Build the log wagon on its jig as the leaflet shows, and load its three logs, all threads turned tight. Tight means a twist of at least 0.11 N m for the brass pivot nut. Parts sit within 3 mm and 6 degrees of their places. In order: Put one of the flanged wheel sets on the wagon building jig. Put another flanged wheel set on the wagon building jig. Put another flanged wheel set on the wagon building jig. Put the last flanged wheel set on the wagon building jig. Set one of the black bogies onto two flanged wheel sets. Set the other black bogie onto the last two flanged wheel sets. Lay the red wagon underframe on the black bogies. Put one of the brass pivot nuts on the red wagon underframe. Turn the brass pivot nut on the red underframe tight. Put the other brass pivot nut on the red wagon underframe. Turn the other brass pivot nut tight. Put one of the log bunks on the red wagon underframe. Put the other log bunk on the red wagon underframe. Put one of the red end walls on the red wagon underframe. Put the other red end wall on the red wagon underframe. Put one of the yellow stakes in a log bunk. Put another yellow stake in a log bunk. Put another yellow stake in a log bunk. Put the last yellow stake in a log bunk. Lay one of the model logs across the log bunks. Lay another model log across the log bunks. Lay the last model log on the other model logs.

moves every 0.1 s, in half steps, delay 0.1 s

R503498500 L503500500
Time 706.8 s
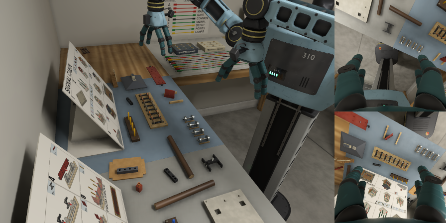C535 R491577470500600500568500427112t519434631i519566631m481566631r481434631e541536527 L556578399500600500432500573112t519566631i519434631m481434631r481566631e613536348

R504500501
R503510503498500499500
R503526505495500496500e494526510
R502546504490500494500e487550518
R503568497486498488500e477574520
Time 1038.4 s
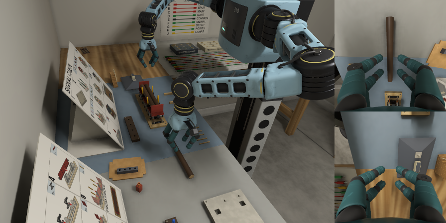C535 R481622532500600500406500467022t519481631i519519631m481519631r481481631e519538592 L514630390500600500405500468030t519523631i519477631m481477631r481523632e582550362

L503532500
R502500501 L503542500499498502500
L503546500
L503546500
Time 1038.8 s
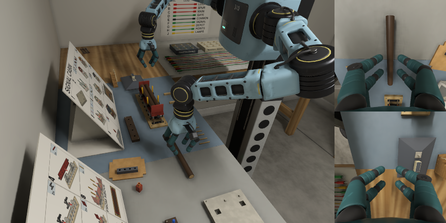C535 R481622532500600500406500467022t519481631i519519631m481519631r481481631e518537592 L515635390500600500405500468030t519523631i519477631m481477631r481523632e580550362

L503540500
L503532500
L503520500
hold
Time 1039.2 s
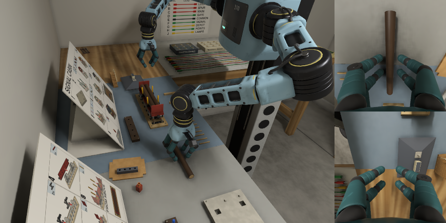C535 R481622532500600500406500467022t519481631i519519631m481519631r481481631e518537592 L515642390500600500406500467030t519523631i519477631m481477631r481523632e578552363

L502502501
Lt500495500i500505500m500505500r500494500
hold
Lt500495500i500505500m500505500
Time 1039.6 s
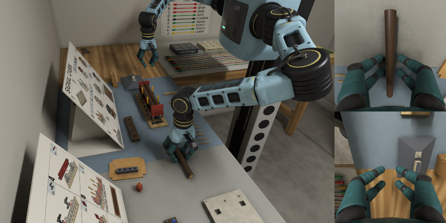C535 R481622532500600500406500467022t519481631i519519631m481519631r481481631e518537592 L515643390500600500406500467028t519522631i519478631m481478631r481523631e577552363

Lt500495500i500505500m500505500r500494500
Lt500495500i500505500m500505500r500494500
Lt500495500i500505500m500505500r500494500
Lt500501500i500501500m500501500r500497500
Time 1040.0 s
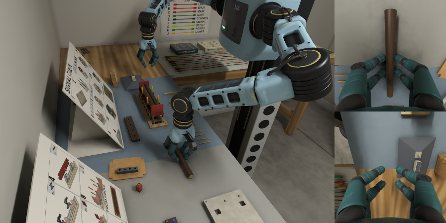C535 R481622532500600500406500467022t519481631i519519631m481519631r481481631e518537592 L515643390499600500406499467017t519516631i519483631m481484631r481517632e577552363

Lt500496498i500508497m500507497r500492497
Lt500491496i500515494m500514494r500486494
Lt500487494i500519491m500519491r500481491
Lt500488495i500518492m500518492
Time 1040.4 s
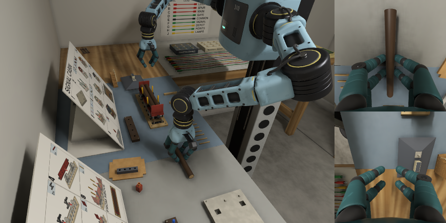C535 R481622532500600500406500467022t519481631i519519631m481519631r481481631e518537592 L515643390499600500406499467014t519515631i519485631m481485631r481515631e577552363

hold
hold
L502486501
L500468503
L498438509
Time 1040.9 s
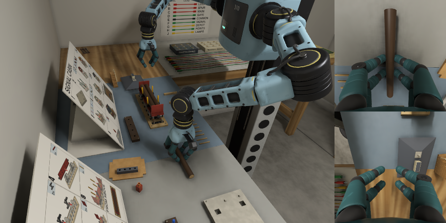C535 R481622532500600500406500467022t519481631i519519631m481519631r481481631e518537592 L515643390500600500406500467013t519514630i519485631m481485631r481514631e577552363

L494414519
L485392542
L475382568
L463386598501502498500
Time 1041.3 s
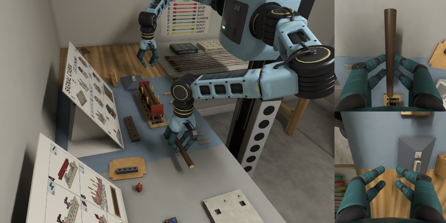C535 R481622532500600500406500467022t519481631i519519631m481519631r481481631e518537592 L514631392499600500406499467013t519514630i519485631m481485631r481514631e580550362

L455402620e408478521
L448422637
L444442647
L443460654
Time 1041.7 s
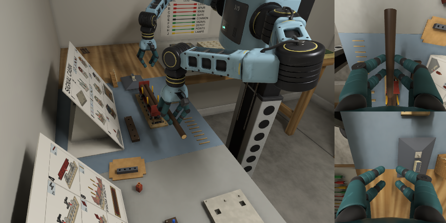C535 R481622532500600500406500467022t519481631i519519631m481519631r481481631e518537592 L506613412500600500405500468013t519514630i519485631m481485631r481514631e563546367

L442474659
L442486659
L442496659500502500500
L444506650
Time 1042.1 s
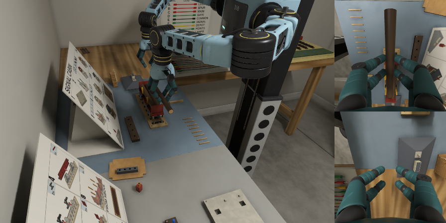C535 R481622532500600500406500467022t519481631i519519631m481519631r481481631e518537592 L497610434501600500405500468013t519514630i519485631m481485631r481514631e546546376

L452514635
L462520608e437510591
L474522576
L485518542
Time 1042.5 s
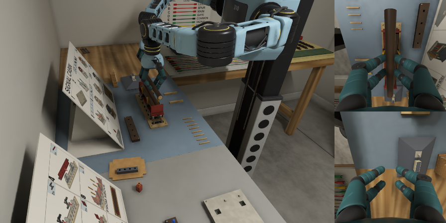C535 R480622532500600500406500467022t519481631i519519631m481519631r481481631e518537592 L489611456502600499405501468013t519514630i519485631m481485631r481514631e531547394

L496510517
hold
hold
L501500498502500501500
